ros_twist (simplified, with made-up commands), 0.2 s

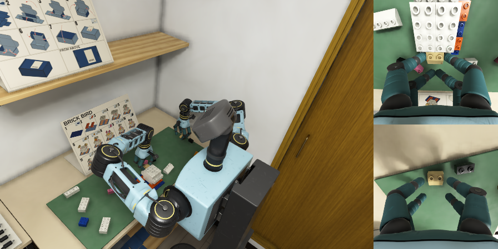R 489 -434 43, 0 0 -100, -98 21 0, 40, tips 19 -28 131, 19 28 131, -19 28 131, -19 -28 131. L 445 -62 80, 1 -3 -100, 0 100 -3, 30, tips 18 22 130, 19 -24 131, -19 -7 129, -19 7 129. Base. Camera -180 582 1027, 43 -68 -59, -78 -61 14

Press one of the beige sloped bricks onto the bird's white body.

right_twist: {linear: {x: 0.000, y: 0.002, z: -0.033}, angular: {x: 0.00, y: 0.00, z: 0.00}}
right_gripper: {position: 0.033}
right_thumb: {thumb_x: 0.000, thumb_y: 0.026, thumb_z: 0.000}
right_index: {index_x: 0.000, index_y: -0.027, index_z: -0.003}
right_middle: {middle_x: 0.000, middle_y: -0.027, middle_z: 0.000}
right_ring: {ring_x: 0.000, ring_y: 0.027, ring_z: 0.000}
left_twist: {linear: {x: 0.000, y: -0.002, z: 0.050}, angular: {x: 0.00, y: 0.00, z: 0.00}}
left_gripper: {position: 0.044}
left_thumb: {thumb_x: 0.000, thumb_y: 0.039, thumb_z: 0.001}
left_index: {index_x: 0.000, index_y: -0.036, index_z: 0.001}
left_middle: {middle_x: 0.000, middle_y: -0.075, middle_z: 0.007}
left_ring: {ring_x: 0.000, ring_y: 0.080, ring_z: 0.007}
cmd_vel: {linear: {x: 0.000, y: 0.000}, angular: {z: 0.00}}
